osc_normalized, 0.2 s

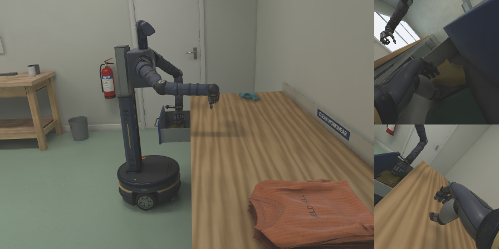R 535 -375 917, 1 37 -93, 4 93 37, 38, tips 15 20 124, 21 73 125, 4 74 125, -13 74 122, -28 76 109. L 267 12 641, 1 -46 -89, -3 88 -46, 38, tips 15 -21 125, 21 -73 126, 4 -73 125, -13 -74 121, -27 -76 109. Base. Camera 479 -2319 1490, -5 94 -34, 100 4 -4

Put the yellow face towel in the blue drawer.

[0.000, 0.000, 0.000, 0.000, 0.000, 0.000, 0.21, 0.000, 0.000, 0.000, 0.000, 0.000, 0.000, 0.000, 0.000, 0.000, 0.000, 0.000, 0.000, 0.000, 0.000, 0.000, -0.003, 0.013, 0.011, 0.000, 0.000, 0.000, 0.08, 0.000, 0.007, 0.000, 0.000, -0.013, 0.000, 0.000, -0.013, 0.000, 0.000, -0.013, 0.000, 0.000, -0.009, 0.000, 0.000, 0.000, 0.000]
